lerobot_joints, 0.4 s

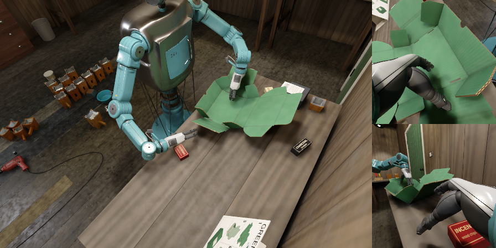R joints 6 41 5 76 120 -80 -47, 398 -312 865, -16 81 -57, 82 43 38, 96, tips 16 -12 123, 21 105 124, 4 106 126. L joints 54 26 -57 96 60 -88 -15, 445 106 855, -17 33 -93, -29 89 36, 96, tips 15 13 123, 21 -106 124, 4 -107 125. Torso joints 310. Base. Camera 876 -799 1804, -43 45 -79, 79 60 -9
{"right_j1.pos": 6.4, "right_j2.pos": 41.0, "right_j3.pos": 5.3, "right_j4.pos": 76.2, "right_j5.pos": 119.5, "right_j6.pos": -79.8, "right_j7.pos": -47.1, "right_grip.pos": 100, "right_thumb_x.pos": 15.5, "right_thumb_y.pos": -12.2, "right_thumb_z.pos": 122.9, "right_index_x.pos": 20.9, "right_index_y.pos": 105.0, "right_index_z.pos": 124.1, "right_middle_x.pos": 4.1, "right_middle_y.pos": 105.9, "right_middle_z.pos": 125.6, "left_j1.pos": 54.4, "left_j2.pos": 25.8, "left_j3.pos": -56.7, "left_j4.pos": 95.8, "left_j5.pos": 59.8, "left_j6.pos": -88.2, "left_j7.pos": -15.2, "left_grip.pos": 100, "left_thumb_x.pos": 15.3, "left_thumb_y.pos": 12.6, "left_thumb_z.pos": 122.8, "left_index_x.pos": 21.5, "left_index_y.pos": -106.1, "left_index_z.pos": 123.7, "left_middle_x.pos": 3.9, "left_middle_y.pos": -106.8, "left_middle_z.pos": 124.9, "t1.pos": 310.5, "forward.pos": 0.0, "left.pos": 0.0, "turn_left.pos": 0.0}

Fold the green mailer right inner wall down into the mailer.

{"right_j1.pos": 5.5, "right_j2.pos": 40.0, "right_j3.pos": 4.6, "right_j4.pos": 77.9, "right_j5.pos": 119.0, "right_j6.pos": -77.9, "right_j7.pos": -47.4, "right_grip.pos": 100, "right_thumb_x.pos": 16.2, "right_thumb_y.pos": -12.5, "right_thumb_z.pos": 122.8, "right_index_x.pos": 21.0, "right_index_y.pos": 105.0, "right_index_z.pos": 124.1, "right_middle_x.pos": 3.9, "right_middle_y.pos": 106.2, "right_middle_z.pos": 125.9, "left_j1.pos": 51.6, "left_j2.pos": 24.3, "left_j3.pos": -59.3, "left_j4.pos": 97.8, "left_j5.pos": 55.5, "left_j6.pos": -87.7, "left_j7.pos": -10.3, "left_grip.pos": 100, "left_thumb_x.pos": 15.3, "left_thumb_y.pos": 12.2, "left_thumb_z.pos": 122.5, "left_index_x.pos": 21.5, "left_index_y.pos": -105.6, "left_index_z.pos": 123.8, "left_middle_x.pos": 4.4, "left_middle_y.pos": -106.2, "left_middle_z.pos": 125.0, "t1.pos": 309.8, "forward.pos": 0.0, "left.pos": 0.0, "turn_left.pos": 0.0}
